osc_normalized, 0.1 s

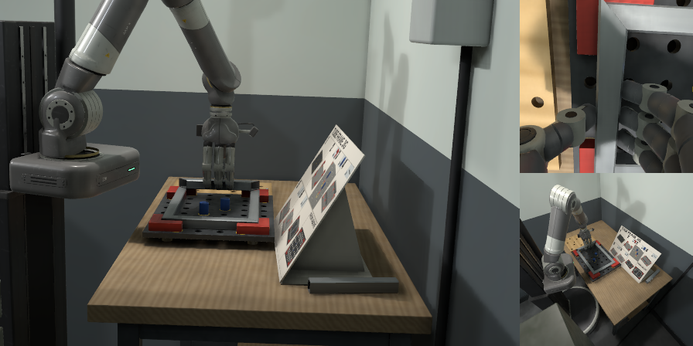R 307 328 67, 1 -2 -100, 32 -95 2, 19, tips 0 -21 174, 30 21 178, 0 21 178, -30 21 177. Base. Camera 1007 -1409 483, -31 93 -21, 95 33 4

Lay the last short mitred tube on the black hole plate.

[0.002, -0.005, -0.010, 0.000, 0.000, 0.000, 0.94, 0.000, 0.000, 0.000, 0.000, 0.000, 0.000, 0.000, 0.000, 0.000, 0.000, 0.000, 0.000, 0.000, 0.000, 0.000]
